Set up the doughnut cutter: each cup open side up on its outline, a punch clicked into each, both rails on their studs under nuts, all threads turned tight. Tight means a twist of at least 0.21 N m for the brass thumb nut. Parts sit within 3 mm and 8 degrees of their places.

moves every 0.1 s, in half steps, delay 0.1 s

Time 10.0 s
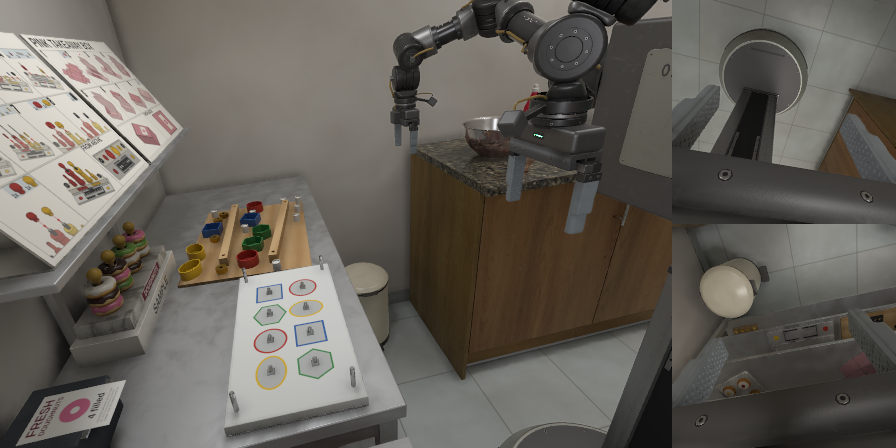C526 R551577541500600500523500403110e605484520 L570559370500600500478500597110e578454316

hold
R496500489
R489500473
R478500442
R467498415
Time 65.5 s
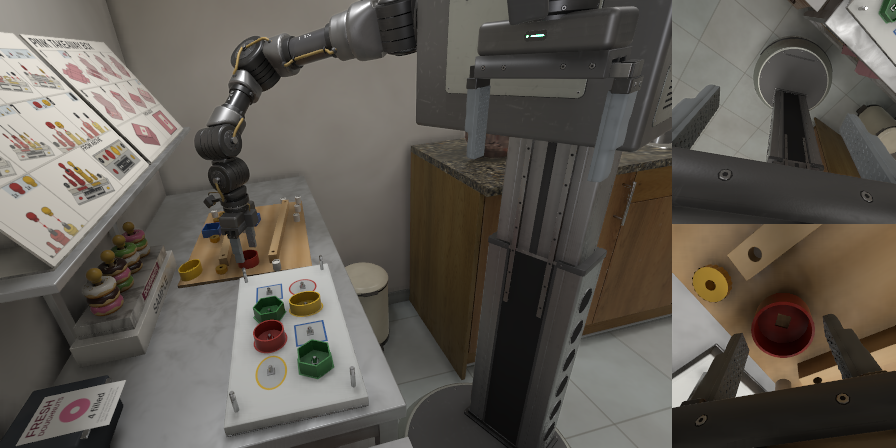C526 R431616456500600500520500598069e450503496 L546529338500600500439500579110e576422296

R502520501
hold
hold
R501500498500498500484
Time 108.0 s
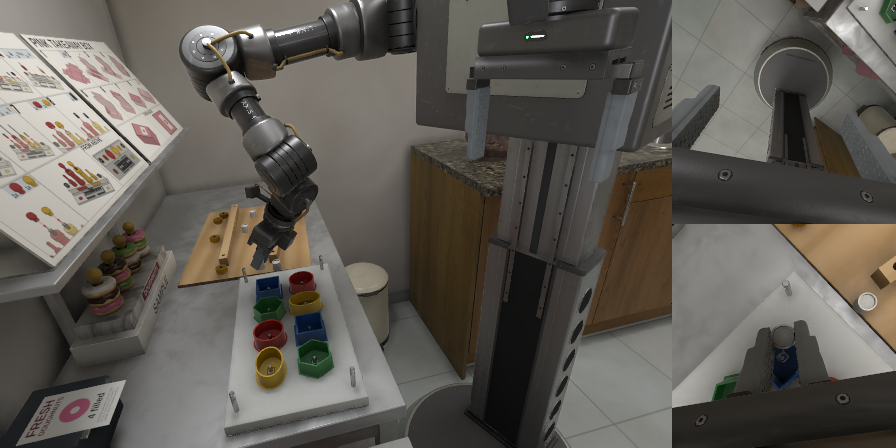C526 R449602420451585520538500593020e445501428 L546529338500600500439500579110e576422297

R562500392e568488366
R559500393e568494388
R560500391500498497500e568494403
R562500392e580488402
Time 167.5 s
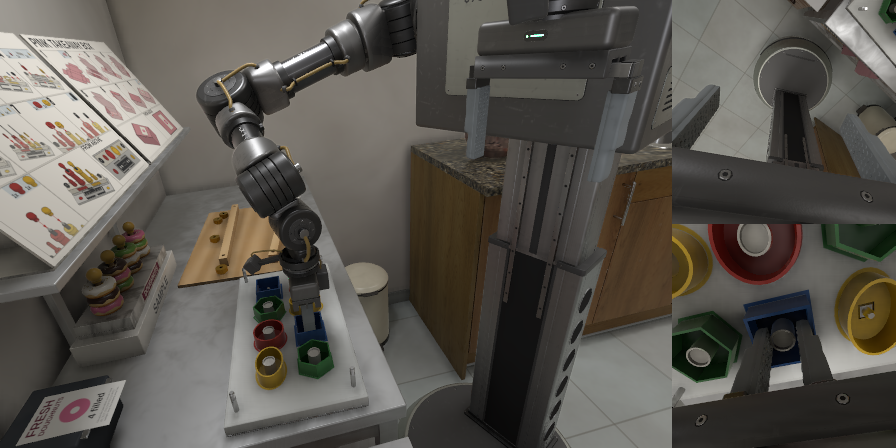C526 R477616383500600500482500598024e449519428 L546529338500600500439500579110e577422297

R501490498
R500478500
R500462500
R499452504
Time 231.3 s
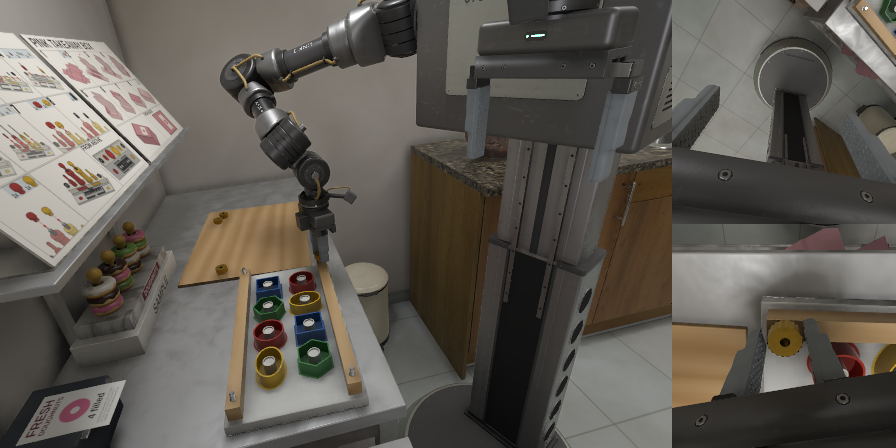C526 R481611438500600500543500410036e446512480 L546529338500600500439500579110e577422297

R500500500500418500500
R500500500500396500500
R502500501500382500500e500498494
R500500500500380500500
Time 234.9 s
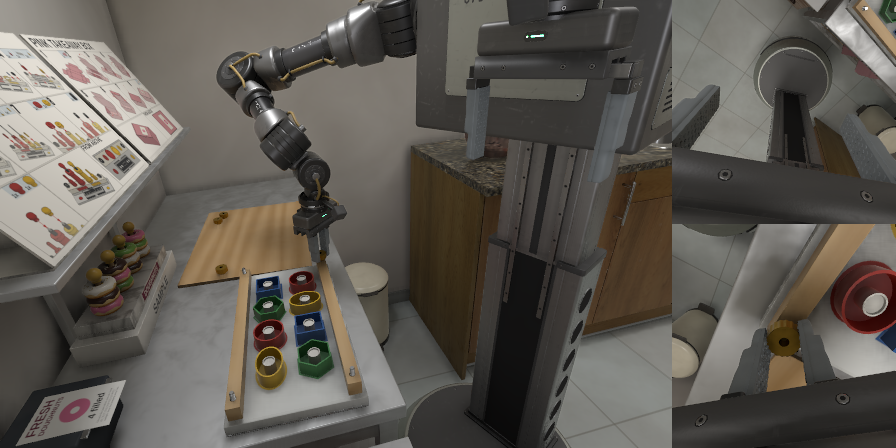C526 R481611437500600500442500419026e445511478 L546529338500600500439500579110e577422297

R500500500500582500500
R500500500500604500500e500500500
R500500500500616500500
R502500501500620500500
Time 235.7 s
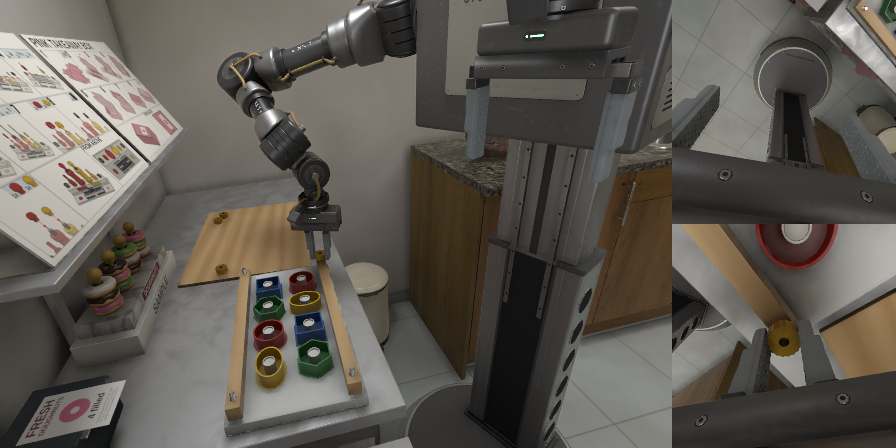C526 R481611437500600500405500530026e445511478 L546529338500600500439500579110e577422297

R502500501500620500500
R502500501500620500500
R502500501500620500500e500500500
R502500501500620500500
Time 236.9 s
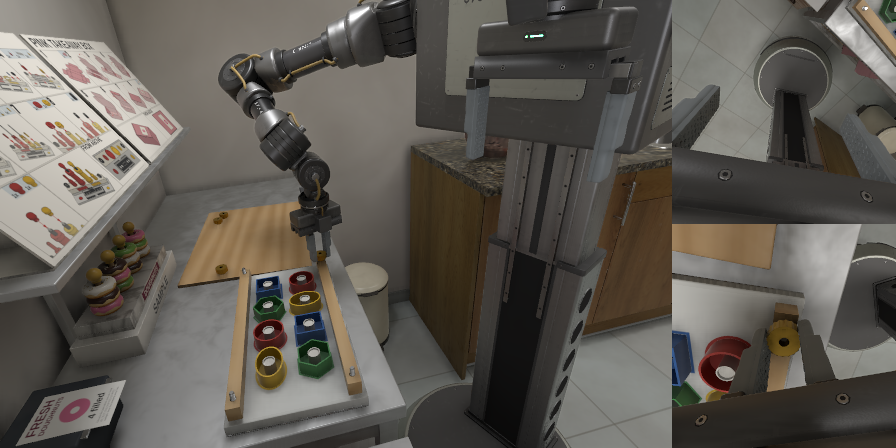C526 R481611438500600500589500545026e446512479 L546529338500600500439500579110e577422297

R501500498500620500500e499500502
R501500498500618500500
R501500498500620500500
R501500498499616502500e499500502
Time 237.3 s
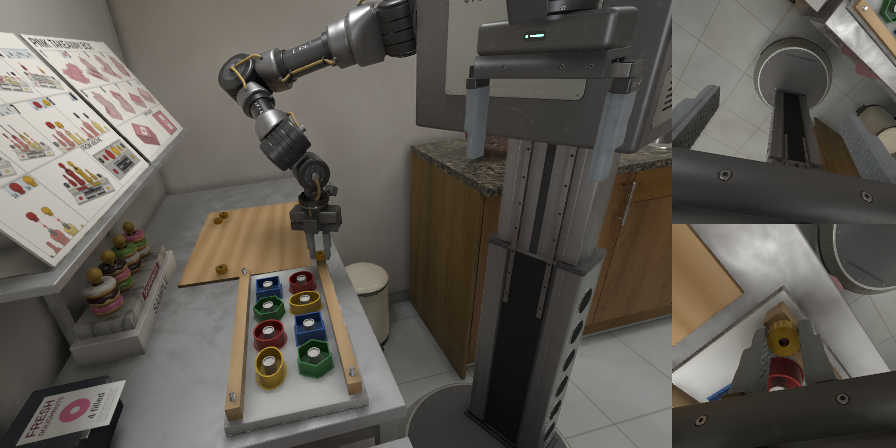C526 R481611438500600501594500467026e446512479 L546529338500600500439500579110e577422297

R500500500499602502500
R500500500500580500500
R500500500500546500500
hold
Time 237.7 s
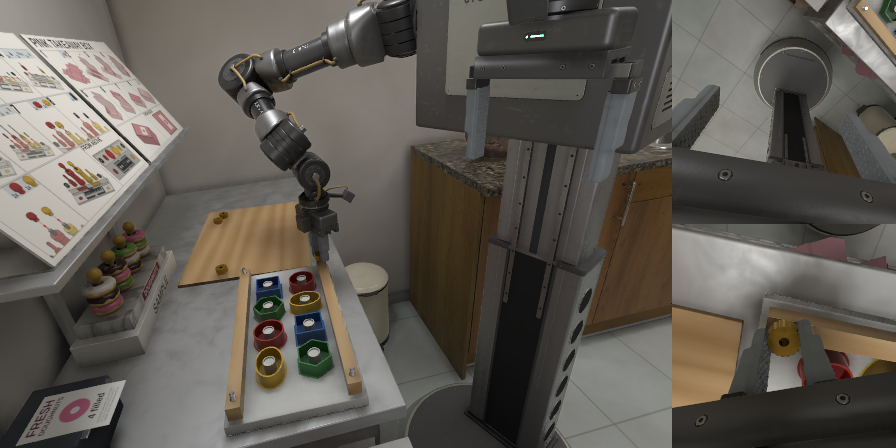C526 R481611438500600500554500416026e446512479 L546529338500600500439500579110e577422297

hold
hold
R500500500500500500510
hold
hold
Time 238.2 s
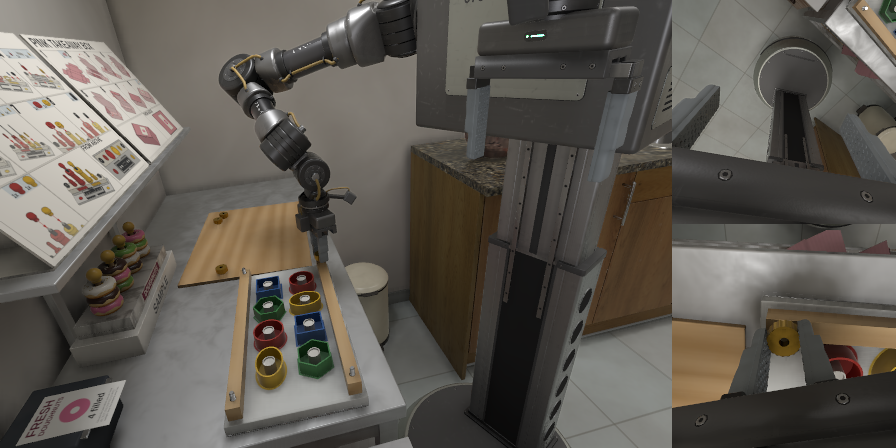C526 R481611438500600500547500412026e446512479 L546529338500600500439500579110e577422297

hold
hold
hold
R500500500500486500500
R500500500500458500500
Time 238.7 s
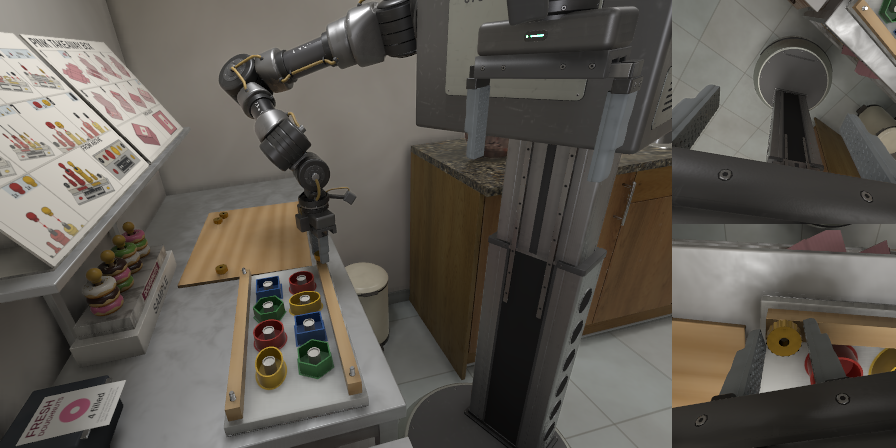C526 R481611438500600500547500412036e446512479 L546529338500600500439500579110e577422297

R500498500500424500500
R500498500500396500500e498496499
R500500500500382500500
R500500500500376500500
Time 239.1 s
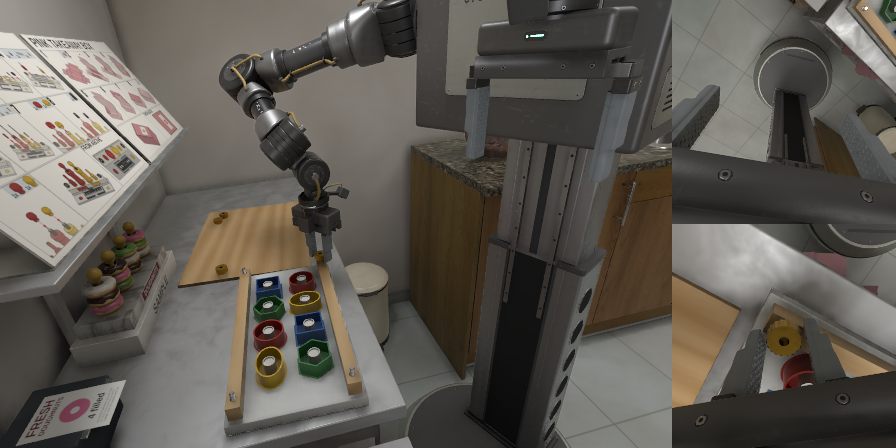C526 R481611438500600500585500447036e446512479 L546529338500600500439500579110e577422297

R501500498500374500500e498498496
R501500498500374500500
R500500500500374500500
R502500501500374500500
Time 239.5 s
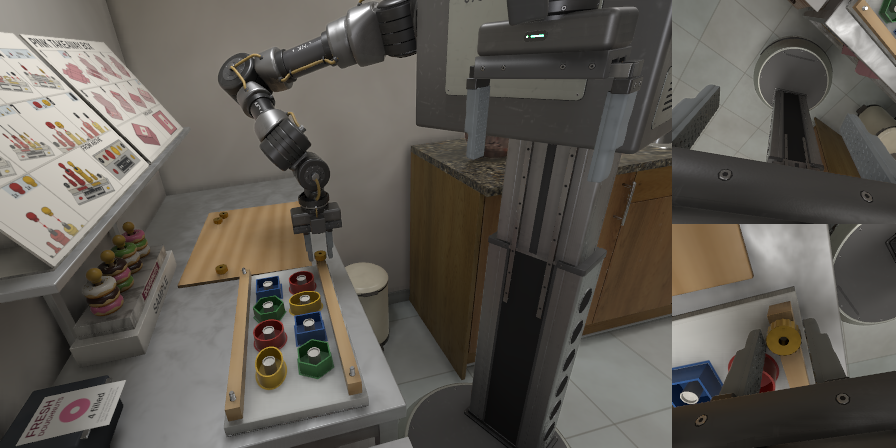C526 R481611437500600500596500527036e446512479 L546529338500600500439500579110e577422297

R502500501500374500500e497496500
R500500500500374500500
R498500499500374500500
R500500500500376500500
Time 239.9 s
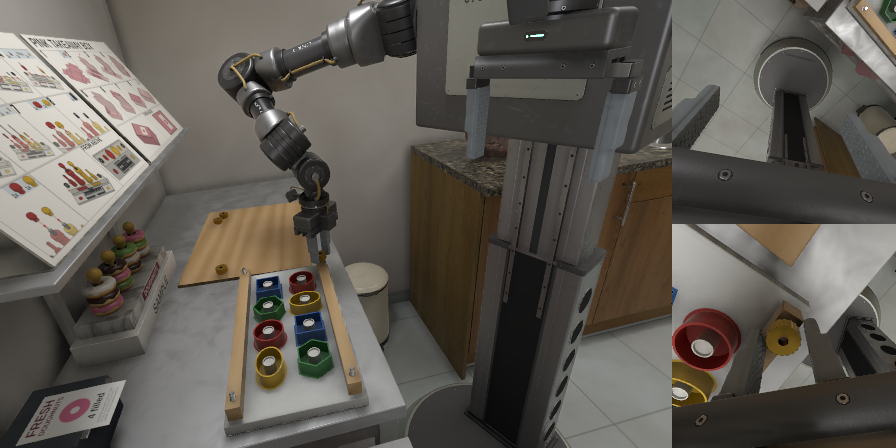C526 R481611437500600500545500589036e446512479 L546529338500600500439500579110e577422297

R500500500500374500500e498498499
R500500500500374500500
R500498500500374500500
R500498500500374500500e498496499
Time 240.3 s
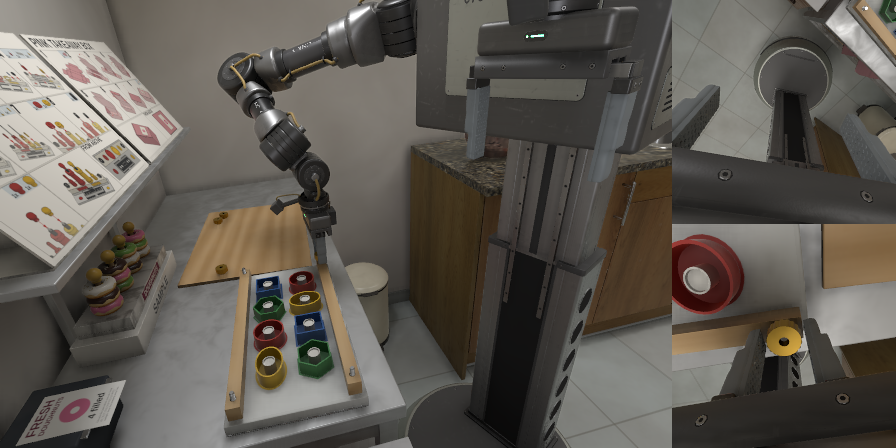C526 R481611437500600500465500594036e445512478 L546529338500600500439500579110e577422297

R500500500500374500500
R500500500500374500500
R500500500500374500500
R500500500500372500500e498498499
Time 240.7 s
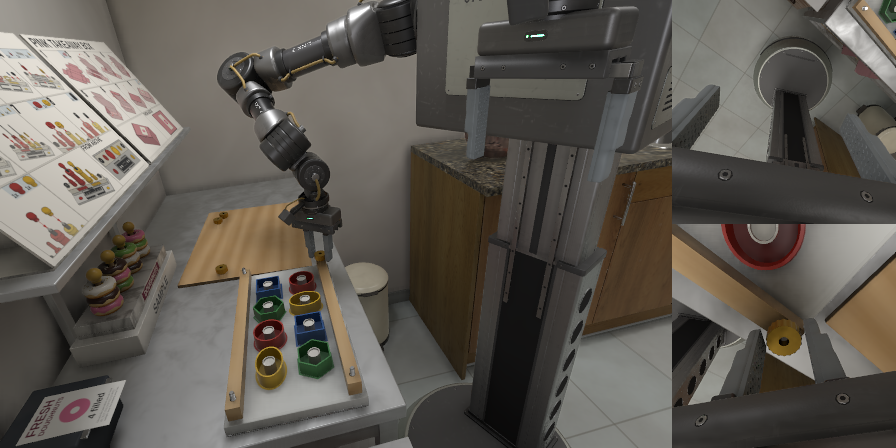C526 R481611438500600500407500538036e445512478 L546529338500600500439500579110e577422297

R500500500500374500500
R501500498500374500500
R501498498498374499500e501496498
R502500501500376500500
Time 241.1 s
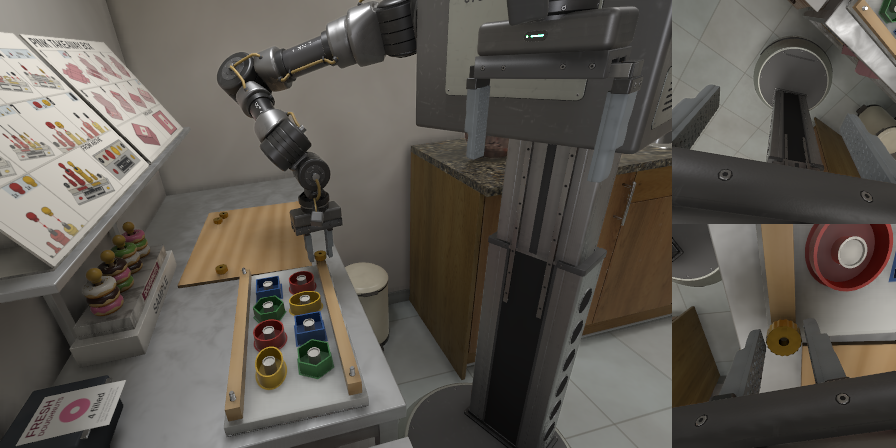C526 R481611437500600500410500456036e445512478 L546529338500600500439500579110e577422297

R500500500500384500500
R502500501500400500500
R500500500500430500500
R500500500500464500500
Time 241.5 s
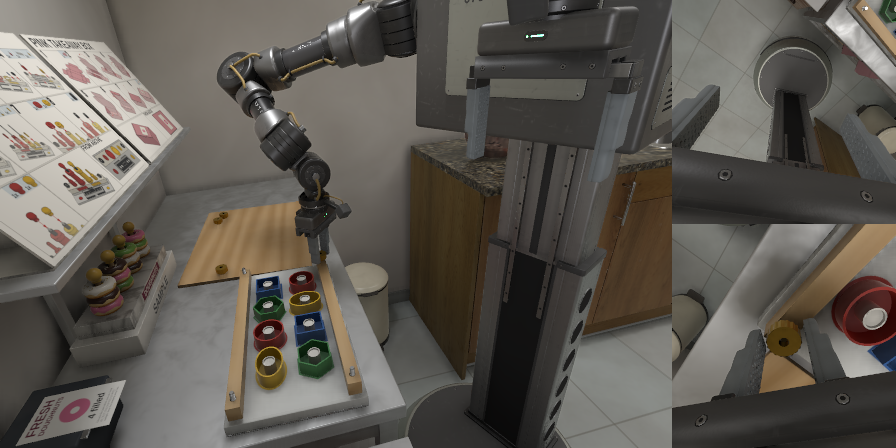C526 R481611437500600500461500408036e445511478 L546529338500600500439500579110e577422297

R500500500
hold
R500500500500500500487
hold
hold
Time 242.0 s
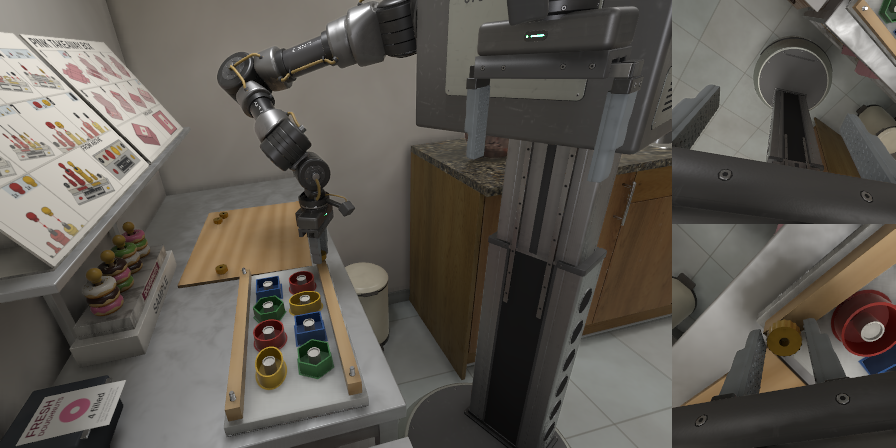C526 R481611437500600500471500404036e445511478 L546529338500600500439500579110e577422297

hold
hold
hold
R500500500500516500496
R500500500500544500500e498496496
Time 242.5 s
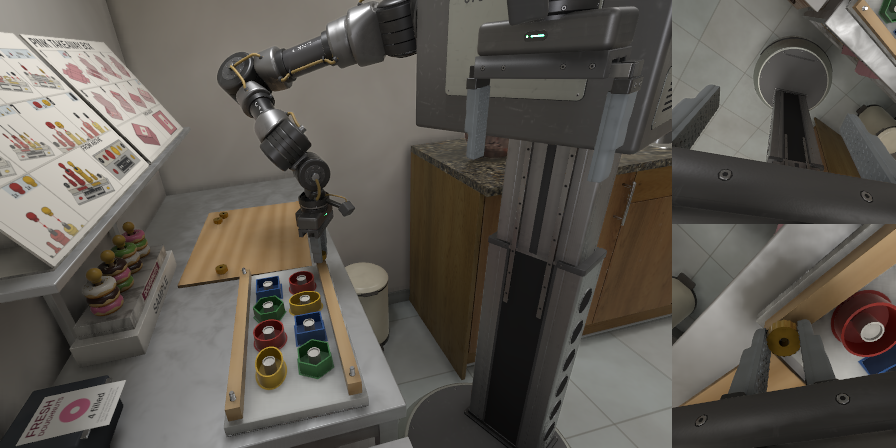C526 R481611437500600500471500404026e445511478 L546529338500600500439500579110e577422297

R500500500500576500500
R500500500500602500500
R500500500500618500500
R500500500500624500500e498498499
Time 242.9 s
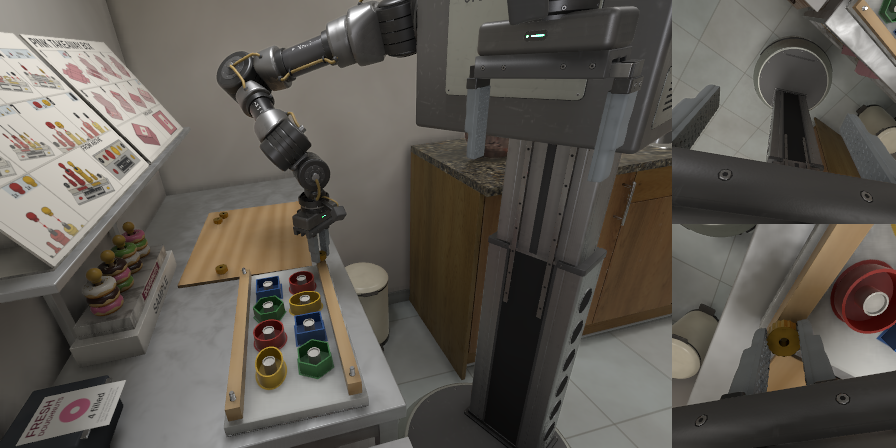C526 R481611437500600500434500425026e445511478 L546529338500600500439500579110e577422297

R502500501500626500500
R502500501500628500500
R502500501500626500500
R502500501500624500500e500500500
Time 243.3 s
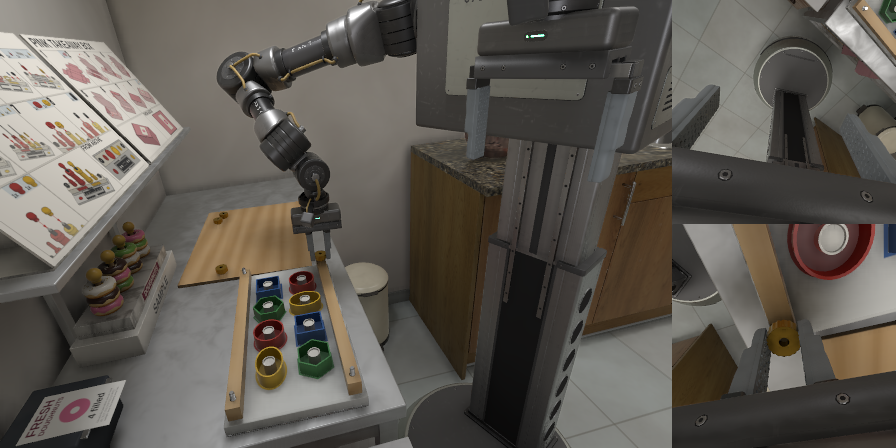C526 R481611437500600500400500498026e445511478 L546529338500600500439500579110e577422297

R502500501500626500500
R502500501500628500500
R502500501500626500500e499500504
R502500501500624500500
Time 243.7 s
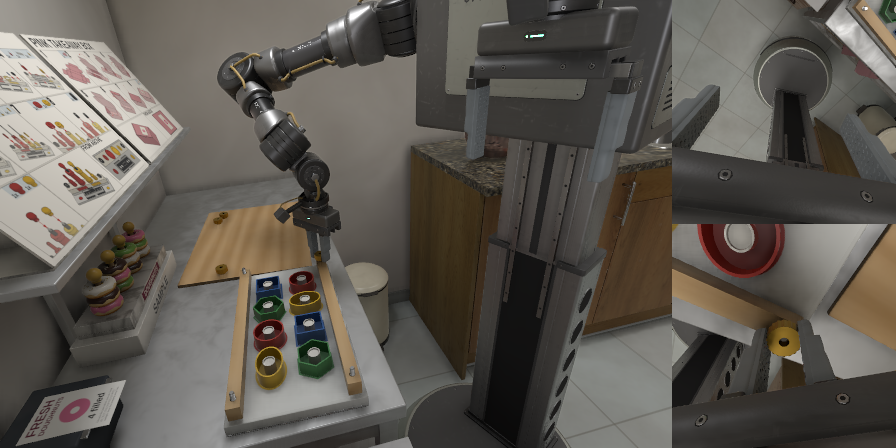C526 R481611437500600500431500573026e446512479 L546529338500600500439500579110e577422297

R502500501500624500500
R503500500500626500500e500502500
R503500500500626500500
R503500500500626500500
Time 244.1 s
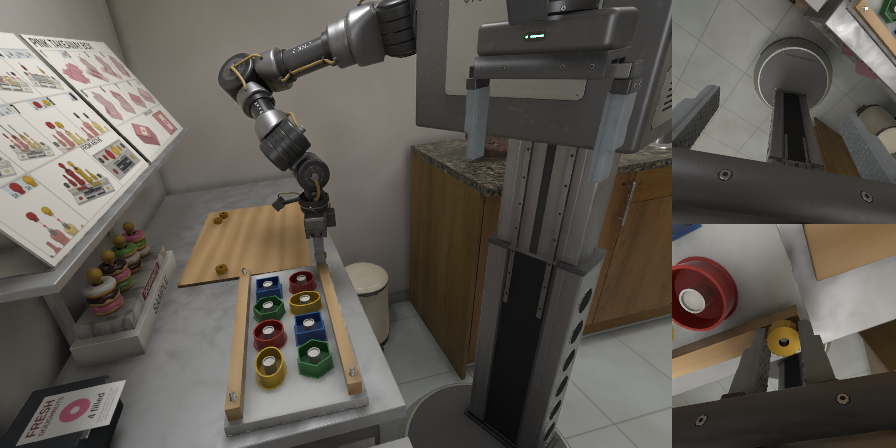C526 R481611437500600500507500600026e446512479 L546529338500600500439500579110e577422297

R503500500500626500500e500502500
R503500500500624500500
R503500500500624500500
R501500498500628500500e497498500
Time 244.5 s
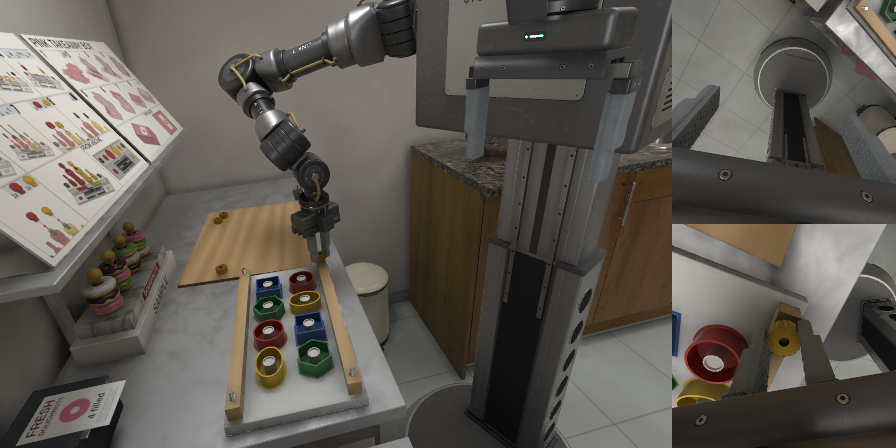C526 R481612438500600500578500563026e446512479 L546529338500600500439500579110e577422297

R501500498500626500500
R501500498500628500500
R501500498500626500500
R501500498500626500500e499500502
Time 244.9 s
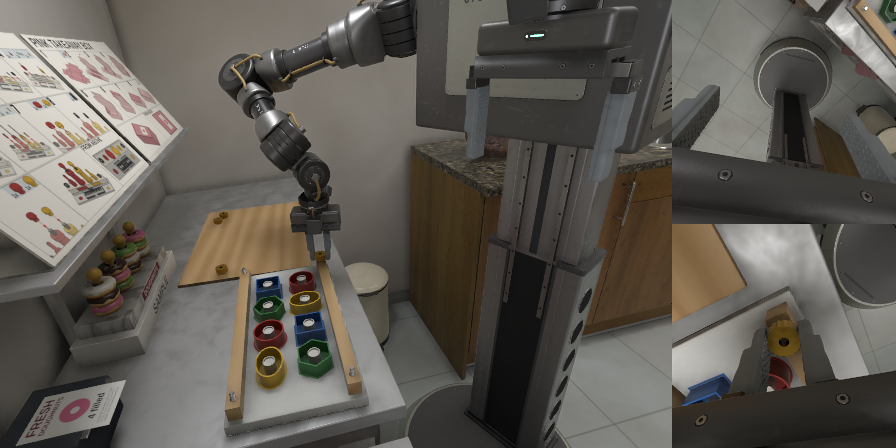C526 R481612438500600500599500484026e446512479 L546529338500600500439500579110e577422297

R500500500500616500500
R500500500500598500500
R500500500500570500500
R500500500500536500500
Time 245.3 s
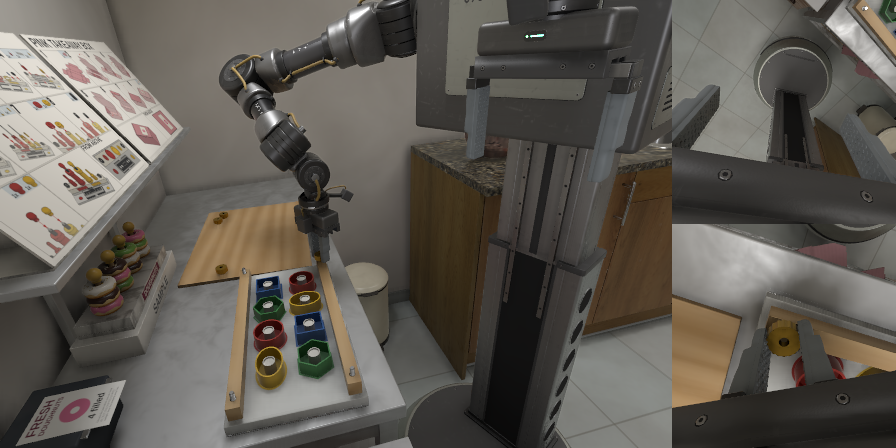C526 R481612438500600500561500420026e446513479 L546529338500600500439500579110e577422297

hold
hold
R500498500500500500510
hold
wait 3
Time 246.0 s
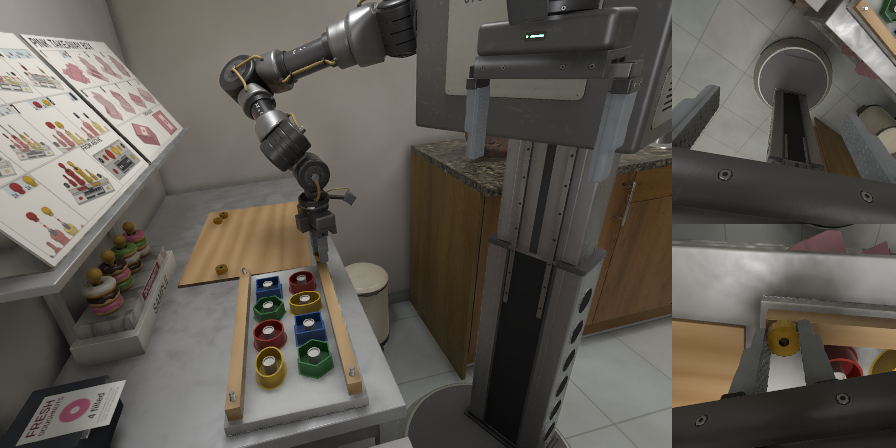C526 R481612438500600500547500412026e446513479 L546529338500600500439500579110e577422297

hold
hold
hold
R500500500500496500500
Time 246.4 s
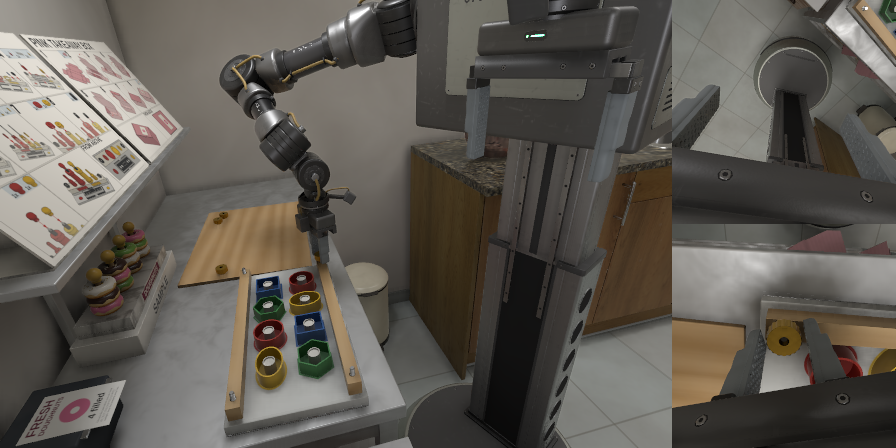C526 R481611437500600500547500412036e446513479 L546529338500600500439500579110e577422297

R500500500500470500500e498496496
R500500500500438500500
R500500500500406500500
R501500498500386500500
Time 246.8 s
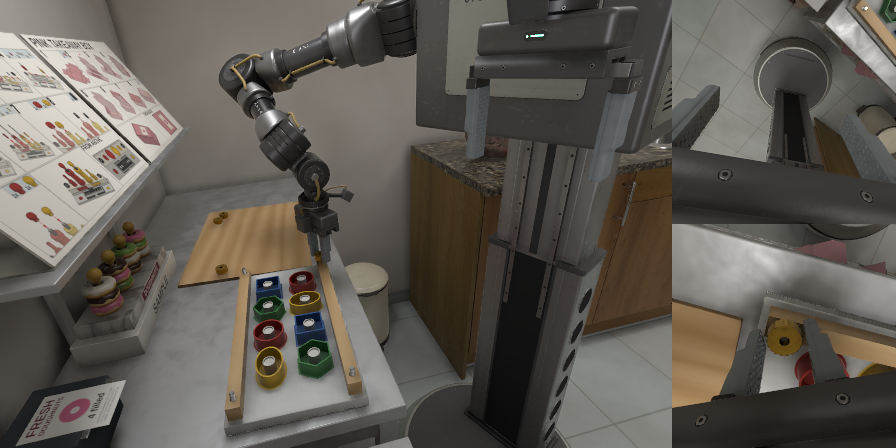C526 R481611437500600500568500427036e446512479 L546529338500600500439500579110e577422297

R500500500500376500500e498498499
R502500501500374500500
R500500500500374500500
R501500498500374500500e498500499
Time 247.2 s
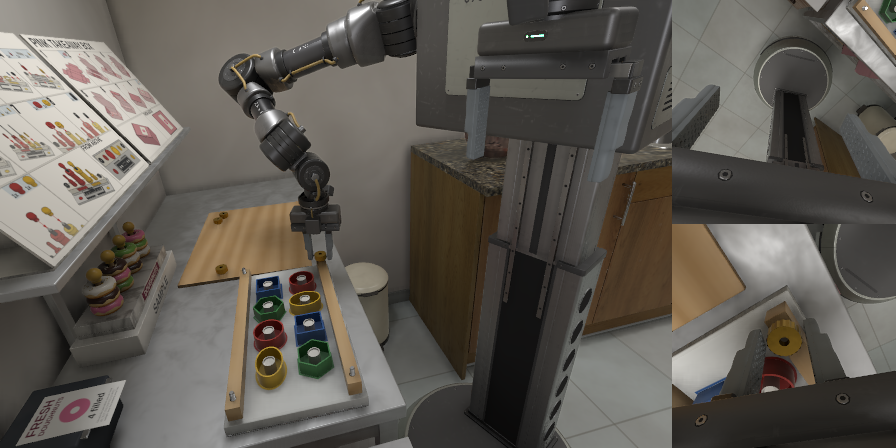C526 R481611438500600500600500498036e446512479 L546529338500600500439500579110e577422297

R500500500500374500500
R500500500500374500500e498496496
R500500500500376500500
R500500500500374500500
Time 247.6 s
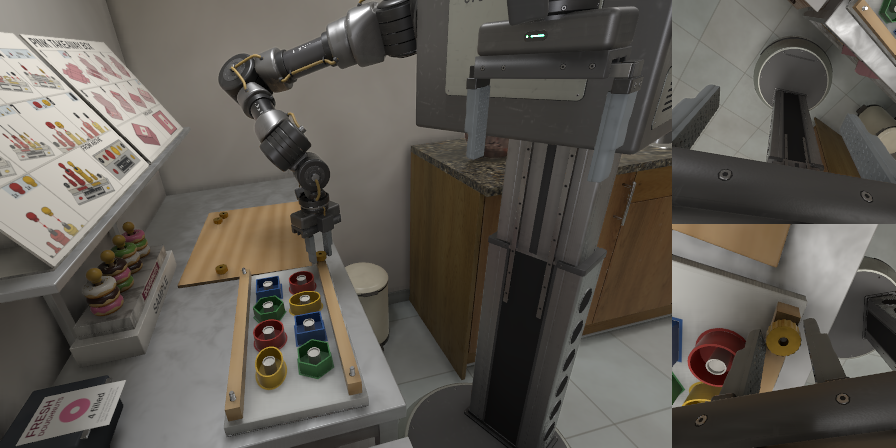C526 R481611437500600500568500573036e446512479 L546529338500600500439500579110e577422297

R502500501500374500500e500498497
R502500501500374500500
R501500498500374500500
R500500500500376500500
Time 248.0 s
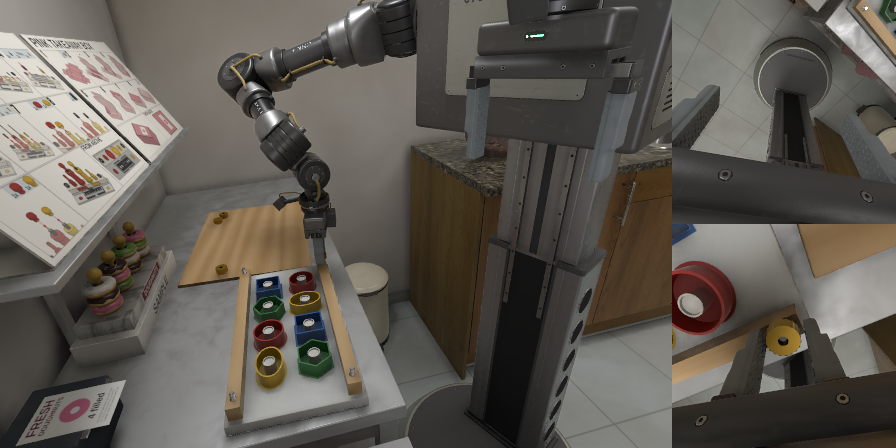C526 R481612438500600500492500600036e446512478 L546529338500600500439500579110e577422297

R500500500500374500500e498496499
R500500500500374500500
R500498500500374500500
R500498500500376500500
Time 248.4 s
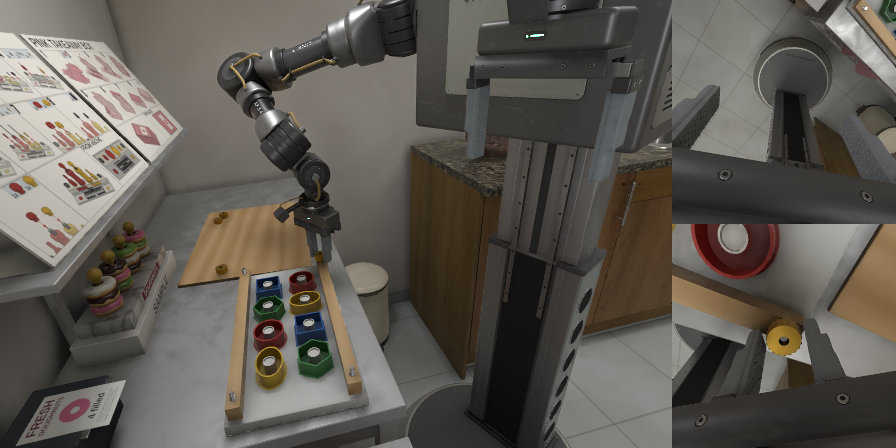C526 R481612437500600500421500561036e445512478 L546529338500600500439500579110e577422297

R500500500500374500500e497496500
R500500500500376500500
R500500500500388500500
R501500498500408500500
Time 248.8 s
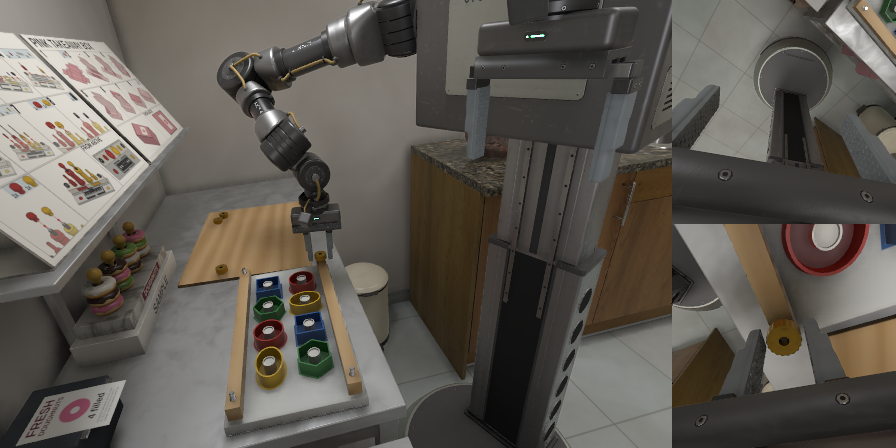C526 R481611438500600500401500484036e445511478 L546529338500600500439500579110e577422297

R500500500500444500500
R500500500500476500500
hold
R500500500500500500487
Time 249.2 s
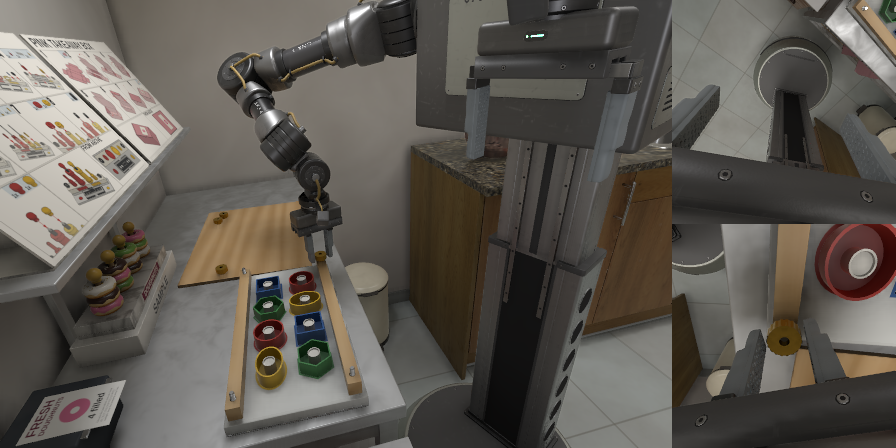C526 R481612438500600500412500453036e445512478 L546529338500600500439500579110e577422297

hold
hold
hold
R500500500500506500500
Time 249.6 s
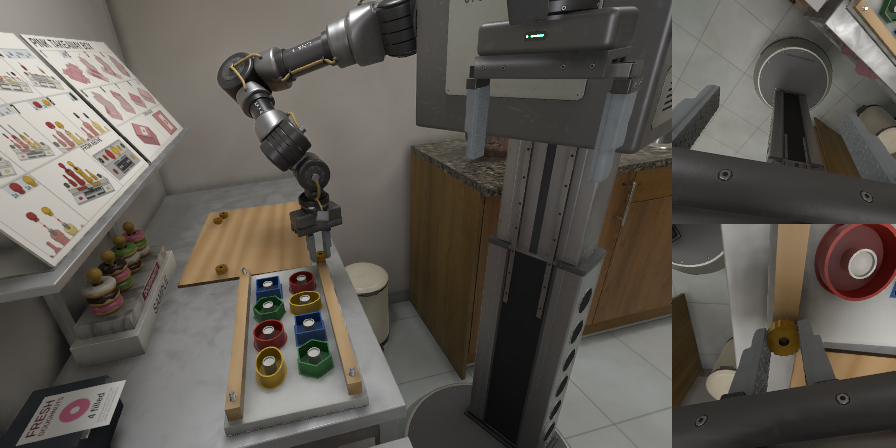C526 R481612437500600500412500453026e445512478 L546529338500600500439500579110e577422297

R500500500500532500496
R500500500500564500500e498498499
R500500500500596500500
R500500500500614500500
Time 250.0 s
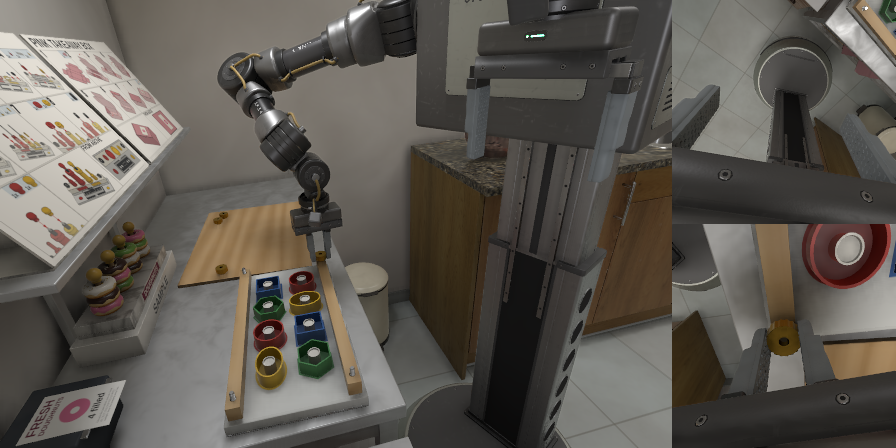C526 R481612437500600500403500478026e445512478 L546529338500600500439500579110e577422297

R500500500500624500500e500500500
R500500500500624500500
R500500500500626500500
R500500500500626500500e499500504
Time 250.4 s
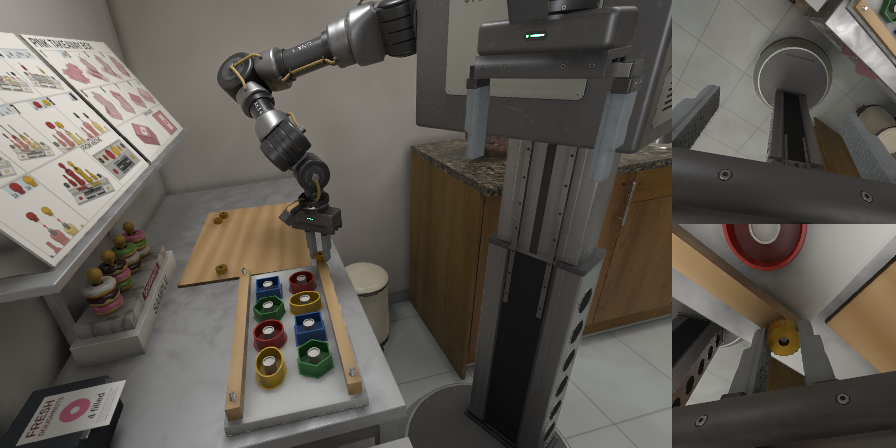C526 R481612437500600500416500555026e445512478 L546529338500600500439500579110e577422297

R500500500500628500500
R500500500500628500500
R500500500500626500500e502502501
R500500500500624500500
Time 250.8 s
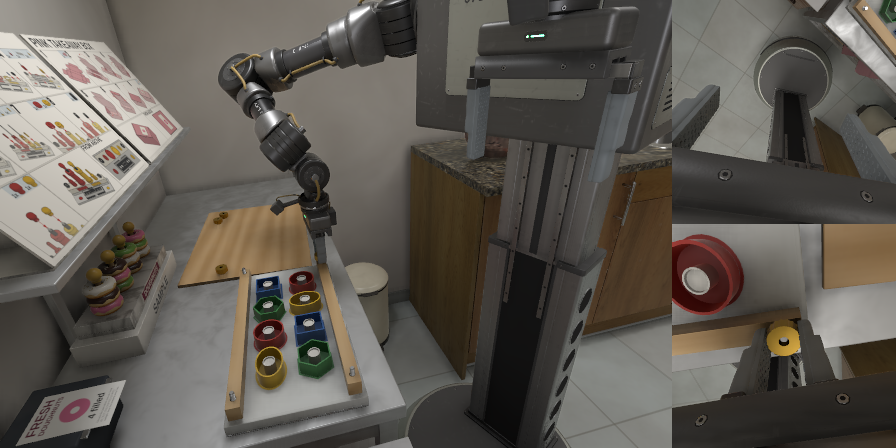C526 R481612437500600500485500599026e446512479 L546529338500600500439500579110e577422297

R500500500500626500500e498496499
R500500500500626500500
R500500500500624500500
R500500500500626500500
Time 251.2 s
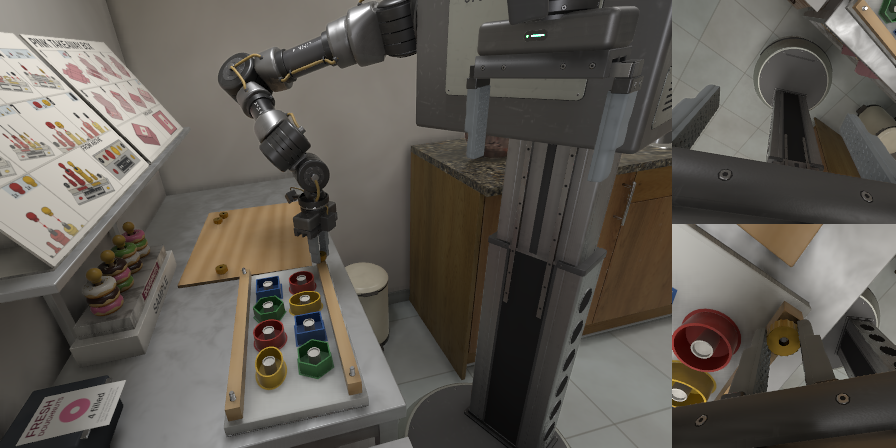C526 R481612437500600500562500578026e446512479 L546529338500600500439500579110e577422297

R500500500500626500500e500500500
R500500500500626500500
R500500500500626500500
R500500500500626500500
